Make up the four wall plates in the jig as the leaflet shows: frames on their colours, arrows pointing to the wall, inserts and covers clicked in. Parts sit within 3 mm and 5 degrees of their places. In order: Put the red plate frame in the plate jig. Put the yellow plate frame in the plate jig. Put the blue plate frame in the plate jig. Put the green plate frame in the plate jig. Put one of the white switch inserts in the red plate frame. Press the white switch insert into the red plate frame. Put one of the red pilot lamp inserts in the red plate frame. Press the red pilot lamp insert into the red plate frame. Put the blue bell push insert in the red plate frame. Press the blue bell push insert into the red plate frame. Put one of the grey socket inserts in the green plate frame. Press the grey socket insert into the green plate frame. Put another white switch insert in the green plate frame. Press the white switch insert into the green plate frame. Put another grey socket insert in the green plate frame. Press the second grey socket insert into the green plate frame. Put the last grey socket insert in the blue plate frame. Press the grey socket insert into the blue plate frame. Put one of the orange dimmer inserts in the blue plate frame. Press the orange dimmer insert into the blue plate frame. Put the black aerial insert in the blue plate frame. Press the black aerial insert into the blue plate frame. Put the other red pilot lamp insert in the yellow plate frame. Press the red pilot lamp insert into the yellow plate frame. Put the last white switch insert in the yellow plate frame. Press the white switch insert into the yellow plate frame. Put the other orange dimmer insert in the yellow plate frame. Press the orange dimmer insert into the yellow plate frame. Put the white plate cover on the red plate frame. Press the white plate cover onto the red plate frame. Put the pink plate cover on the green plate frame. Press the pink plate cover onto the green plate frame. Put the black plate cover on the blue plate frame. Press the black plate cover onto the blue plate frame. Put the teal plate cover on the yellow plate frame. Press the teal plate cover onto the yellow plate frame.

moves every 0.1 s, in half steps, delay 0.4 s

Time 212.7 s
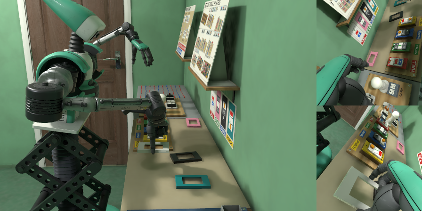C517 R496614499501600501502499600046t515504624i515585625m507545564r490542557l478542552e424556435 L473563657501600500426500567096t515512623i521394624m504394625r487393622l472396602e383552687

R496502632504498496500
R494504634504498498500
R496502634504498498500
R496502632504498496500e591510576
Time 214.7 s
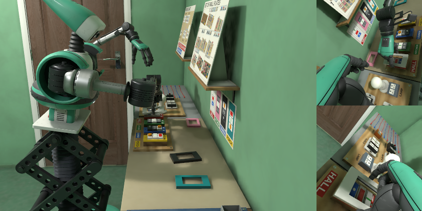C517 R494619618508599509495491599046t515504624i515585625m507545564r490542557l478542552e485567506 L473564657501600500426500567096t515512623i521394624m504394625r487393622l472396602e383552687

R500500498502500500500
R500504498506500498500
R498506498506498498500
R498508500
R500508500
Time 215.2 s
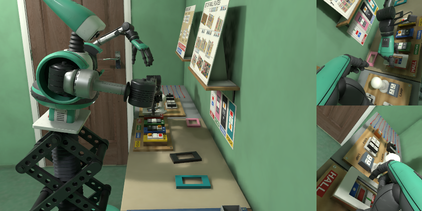C517 R494619618508599509495491599046t516504624i515585625m507545564r490542557l478542552e485568506 L473563657501600500426500567096t515512623i521394624m504394625r487393622l472396602e383552687

R500510500
R500510500
R500508500
R500508500
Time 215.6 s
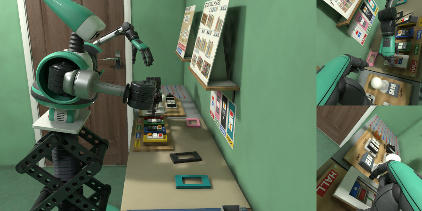C517 R494621618509599513494488599046t516504624i515585625m507545564r490542557l478542552e485569505 L473563657501600500426500567096t515512623i521394624m504394625r487393622l472396602e383552687

R500508500
R502506500
R504502502
R504500504
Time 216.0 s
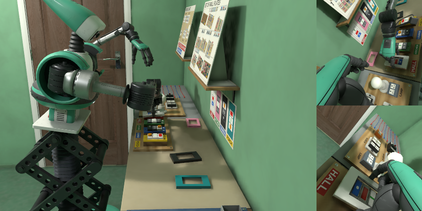C517 R494623618509599512494488599046t516504624i515585625m507545564r490542557l478542552e485570505 L473563657501600500426500567096t515512623i521394624m504394625r487393622l472396602e383552687

R502502504496500502500
R502504502492500506500
R502506504488500509500
R502506504486502509500
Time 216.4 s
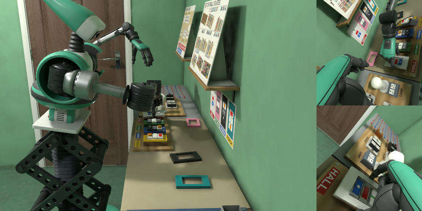C517 R494624618509599512494488599046t516504624i515585625m507545564r490542557l478542552e485571505 L473563657501600500426500567096t515512623i521394624m504394625r487393622l472396602e383552687

R502506502488500507500
R500504500492500506500
hold
R500500500
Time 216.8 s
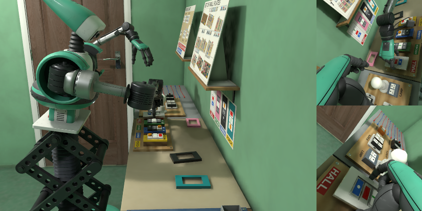C517 R495625619504600506495494600046t516504624i515584625m507545564r490542557l478542552e485571508 L473563657501600500426500567096t515512623i521394624m504394625r487393622l472396602e383552687

hold
hold
R500502500t500504500i500496500
Rt501500500i500500501
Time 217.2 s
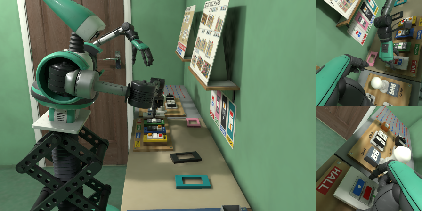C517 R494626619501600501495499600046t516504624i515584625m507545564r490542557l478542552e485570512 L473563657501600500426500567096t515512623i521394624m504394625r487393622l472396602e383552687

R500502500t500499500i500501500
Rt500499500i500502500
R500492500t500498500
R500480498t500497500i500503500
R500474498500506500500t500494500i500508500m500499504r500499502l500499502
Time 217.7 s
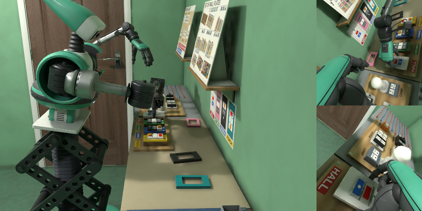C517 R495626619501600501495499600047t516503624i515585626m507545564r490542557l478542552e485570512 L473563657501600500426500567096t515512623i521394624m504394625r487393622l472396602e383552687

R500478500500516500500t499497500m500500506r500499504l501497503e504476494
R498486500500540500500t499500500m500500506l501498503
R498494500498562500500m500499505l500500502
R498496498498576500500m500499504r500500502l500500502
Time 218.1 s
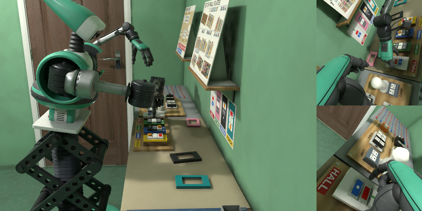C517 R495624619501600501495499600052t516500624i515588625m507545564r490542557l478542552e485570512 L473563657501600500426500567096t515512623i521394624m504394625r487393622l472396602e383552687

R498498500498582502500t500501500
R498500500498584502500r500500502l500500502
R500502500498580500500r500500502
R500504500500564500500r500500502l501500502
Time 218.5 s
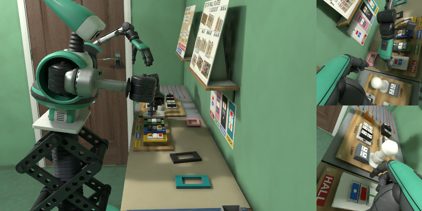C517 R495621619501600500528500596055t515498624i515594625m507544572r490541561l478540556e486564511 L473563657501600500426500567096t515512623i521394624m504394625r487393622l472396602e383551687

R500508500500542500500r500500502
R500516500498522500500e491530518
R500524500m499500501r500499501l500500501e490546508
R500526500e490544502
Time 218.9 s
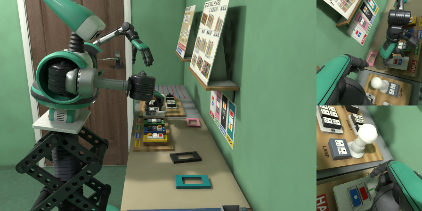C517 R495621618501600499576500565055t515499624i515594625m507544574r490541564l478540558e485565516 L473563657501600500426500567096t515512623i521394624m504394625r487393622l472396602e383551687

R500532498t501501501e492534500
hold
Ri501501500
Rt502502501
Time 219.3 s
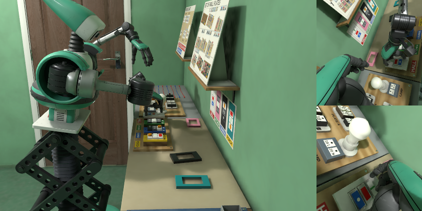C517 R495623619501600499585499553055t514499624i514594625m506544574r490540566l479539559e484570520 L473563657501600500426500567096t515512623i521394624m504394625r487393622l472396602e383551687

hold
Ri502502500
Rt503502500
R498528498t503499500i502505500
R498512498t504492500i503512499
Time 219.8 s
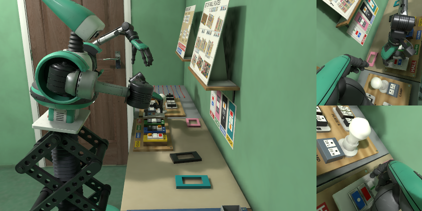C517 R495623619501600499585500553055t514498625i514593625m506544574r490540566l478539560e483573520 L473563657501600500426500567096t515512623i521394624m504394625r487393622l472396602e382551687

R500494498t504488499i503515497
R504486500500500500500t503487497i502512496
R510480498502502500500t500494498i500504498
R526478497504510500500t498500500i498500500
R550476496506518502500t498503501i498499500
R582480496508528504500
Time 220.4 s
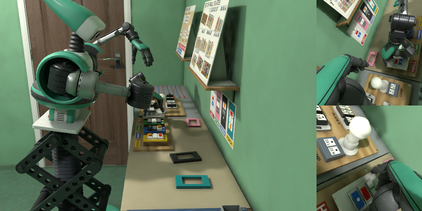C517 R495623618500600498585501553070t517489624i517606624m506544574r490540566l478539560e483573520 L473564657501600500426500567096t515512623i521394624m504394625r487393622l472396602e383552687

R606486493512534505500t499501500e502494502
R622496491514540505500e500496508
R626506491516542503500e499488516
R622520491516542503500e497488526
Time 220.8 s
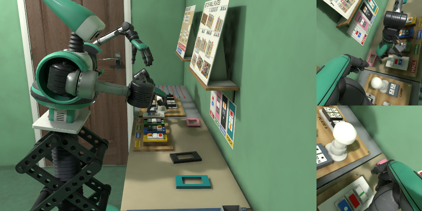C517 R502618618499600501589500545071t516488623i515605624m506544574r490540566l478539560e483572520 L473563657501600500426500567096t515512623i521394624m504394625r487393622l472396602e383552687

R612534491514538501500e493498534
R588546494512530499500
R562550497508522498500
R534540497504512498500
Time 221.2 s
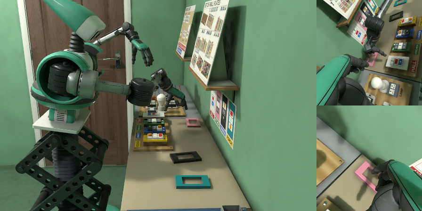C517 R528618616498599512598500518070t515489623i515605624m506544574r490540566l478539560e483571522 L473563657501600500426500567096t515512623i521394624m504394625r487393622l472396602e383552687

R514526499502506498500
R502512500
hold
hold
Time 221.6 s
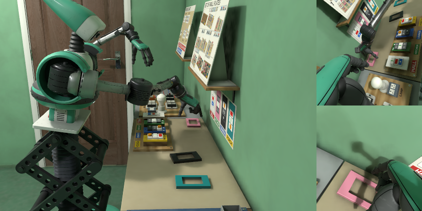C517 R545627615500598519600500498070t515489623i515605624m506544574r490540566l478539560e481572529 L473563657501600500426500567096t515512623i521394624m504394625r487393622l472396602e383552687

hold
hold
hold
hold
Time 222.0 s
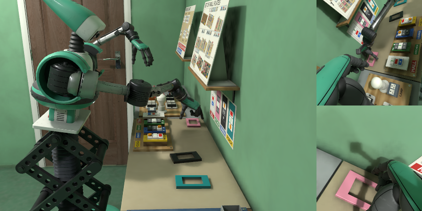C517 R545629615501598520600500497070t515489623i515605624m506544574r490540566l478539560e480574531 L473563657501600500426500567096t515512623i521394624m504394625r487393622l472396602e383552687

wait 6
R500502500
R498508500500498500500
R498512500
R498512498
R500510500
R500510500
R500512500
R498512498500500502500
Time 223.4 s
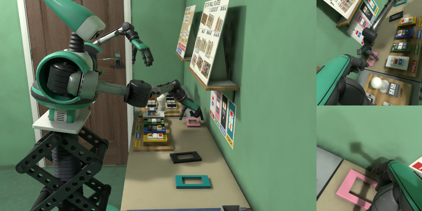C517 R545631615501598520600500498070t515489623i515605624m506544574r490540566l478539560e480574531 L473563657501600500426500567096t515512623i521394624m504394625r487393622l472396602e383552687

R498512500
R500510500
R500510500
hold
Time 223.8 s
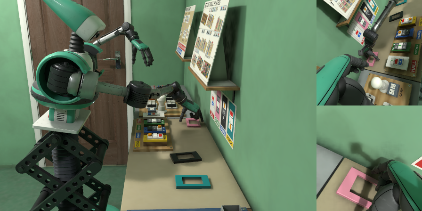C517 R545633615501598520600499498070t515489623i515605624m506544574r490540566l478539560e480575531 L473563657501600500426500567096t515512623i521394624m504394625r487393622l472396602e383552687

hold
hold
hold
hold
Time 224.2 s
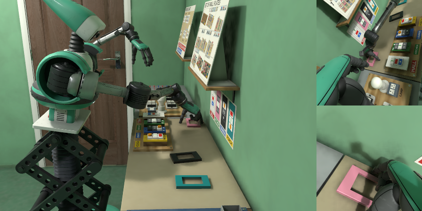C517 R545636615500598520600500498070t515489623i515605624m506544574r490540566l478539560e479576531 L473563657501600500426500567096t515512623i521394624m504394625r487393622l472396602e383552687

R500504500i500499500
R500510500
R498514500
R500500500
R500500500i500498501
Ri500496501
Ri500495502
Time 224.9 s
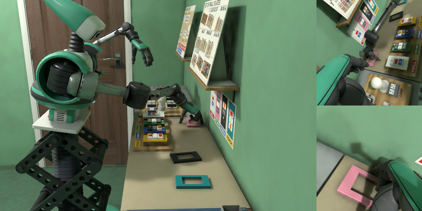C517 R545636615500598520600500498071t515488623i515605623m506544574r490540566l478539560e479577532 L473563657501600500426500567096t515512623i521394624m504394625r487393622l472396602e383552687

Ri500494502
Ri500493502
Rt501502500i500493502
Rt501504500i500493501
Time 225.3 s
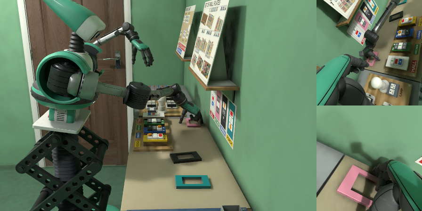C517 R545636615500598520600500498071t515488623i515605624m506544574r490540566l478539560e479577532 L473564657501600500426500567096t515512623i521394624m504394625r487393622l472396602e383552687

R498502500t500509503i500490503
Rt500511502i500492501
Rt499509501i500494500
Rt500502500i500503499
Rt499499499i500505499
